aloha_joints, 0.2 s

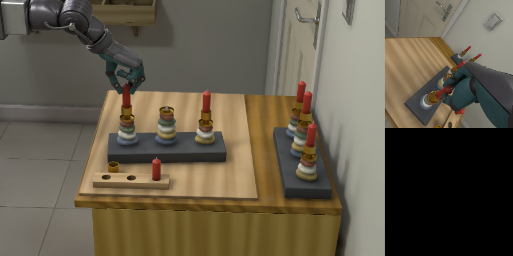R joints 10 90 34 15 -56 -24, 662 -47 996, 0 2 -100, 98 17 0, 11, tips 14 33 122, 24 59 122, 6 60 123, -8 29 64, -17 31 56. Torso joints 692. Base. Camera 639 -1483 1667, 12 87 -48, 99 -12 3
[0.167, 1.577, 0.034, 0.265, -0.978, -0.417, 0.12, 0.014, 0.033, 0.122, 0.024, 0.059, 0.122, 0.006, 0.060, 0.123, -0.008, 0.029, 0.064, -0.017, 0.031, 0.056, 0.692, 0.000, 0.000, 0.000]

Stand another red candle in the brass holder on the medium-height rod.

[0.166, 1.558, 0.035, 0.266, -0.963, -0.421, 0.00, 0.017, 0.051, 0.115, 0.022, 0.052, 0.120, 0.006, 0.051, 0.119, -0.008, 0.029, 0.064, -0.017, 0.031, 0.057, 0.691, 0.000, 0.000, 0.000]
